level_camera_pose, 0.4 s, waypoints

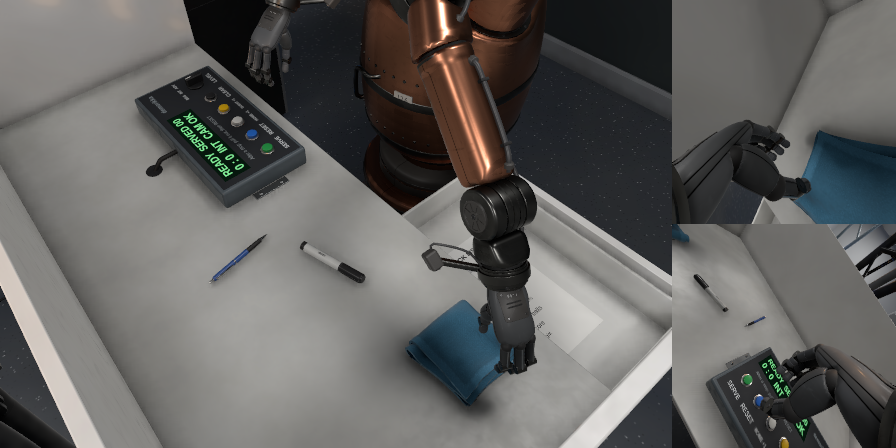R -143 604 873, 0 100 -1, -60 -1 -80, 35, tips 13 16 104, 18 63 106, 3 64 105, -11 64 102. L 185 712 356, -3 100 9, -29 -10 95, 46, tips 13 -10 105, 18 -68 105, 3 -68 105, -11 -68 102. Camera 1542, -4 77 64, 100 5 0
R464651468500600499440499420035t500500500i500500500m500500500r500500500 L546678339497600509471490595046t500500500i500500500m500500500r500500500

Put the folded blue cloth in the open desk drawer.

Ri500501499 L543676335493599508438489578045r500501500
